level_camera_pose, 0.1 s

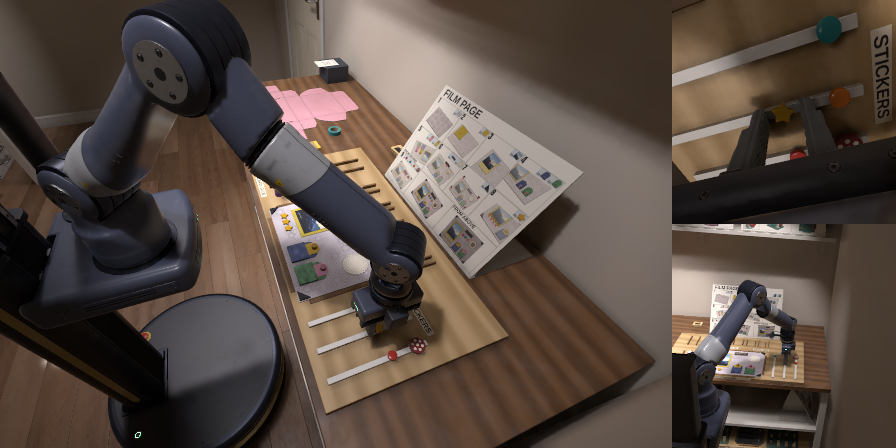R 92 558 272, 0 100 0, 94 0 35, 32. Base. Camera 594, 1 72 70, 100 -1 0
R523640318500600500594500535032 B500500500

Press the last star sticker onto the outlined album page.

R523639318500600500594500535015
